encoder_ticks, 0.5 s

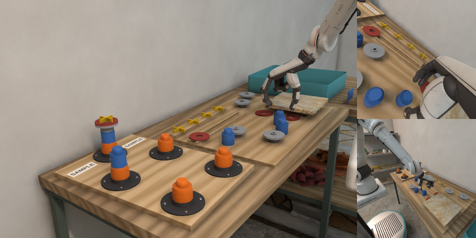R joints 50 15 124 57 32 -108, 473 -319 917, 0 0 -100, 99 -11 0, 74, tips 21 19 176, 33 114 178, 9 114 178, -14 57 93, -30 55 85. Torso joints 541. Base. Camera 151 1050 1355, 47 -81 -34, -87 -49 -4
2613,2220,3459,2700,2409,819,74,21,19,176,33,114,178,9,114,178,-14,57,93,-30,55,85,541,0,0,2048

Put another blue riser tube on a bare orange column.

2610,2263,3478,2829,2382,687,64,21,24,176,33,109,178,9,109,177,-14,57,94,-30,55,85,541,0,0,2048
